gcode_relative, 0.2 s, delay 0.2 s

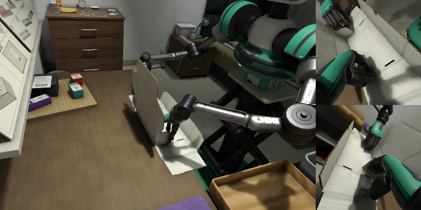R 491 -167 798, 9 28 -95, 15 94 29, 56, tips 15 11 124, 21 83 125, 4 83 125, -13 84 122, -28 86 109. L 486 99 786, 10 18 -98, -6 98 18, 26, tips 15 -34 125, 20 -46 120, 6 -105 124, -13 -107 121, -28 -103 103. Base. Camera 823 692 1402, -34 -75 -56, -93 34 11

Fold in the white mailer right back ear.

T1 G91 G1 X7.0 Y18.4 Z1.9 A-2.4 B0.1 C0.8 S57.0
T2 G91 G1 X0.0 Y0.0 Z0.0 A0.0 B0.0 C0.0 S11.7
